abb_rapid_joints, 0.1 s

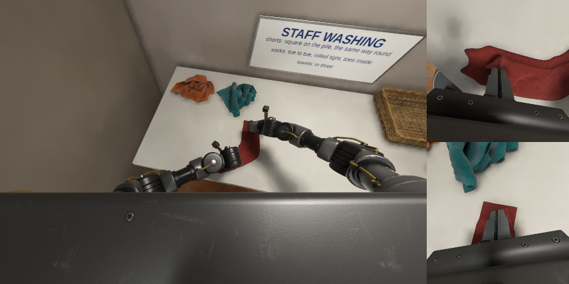R joints 37 29 -72 68 -10 -30 70, 629 -226 40, 63 16 -76, 24 -97 -1, 3. L joints 20 -3 -65 78 -9 -86 -81, 397 -52 38, 27 7 -96, 43 -90 5, 3. Torso joints 942. Base. Head 0 63. Camera 114 0 818, 45 0 -89, 0 -100 0
T_ROB_R: MoveAbsJ [37.1,29.3,-72.0,68.0,-10.0,-30.0,70.2], vmax, fine, tool0;
T_ROB_R: g_MoveTo 2.8;
T_ROB_L: MoveAbsJ [19.6,-3.2,-65.5,77.7,-8.5,-86.0,-80.7], vmax, fine, tool0;
T_ROB_L: g_MoveTo 3.4;
Set_torso [942.2];
Set_base [0.0,0.0,0.0];
Set_head [0.0,63.0];

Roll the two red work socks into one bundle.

T_ROB_R: MoveAbsJ [38.5,25.9,-74.0,62.6,-9.0,-28.2,70.5], vmax, fine, tool0;
T_ROB_R: g_MoveTo 0.0;
T_ROB_L: MoveAbsJ [20.9,-3.2,-66.0,74.3,-8.7,-85.7,-81.0], vmax, fine, tool0;
T_ROB_L: g_MoveTo 5.7;
Set_head [-0.1,62.9];
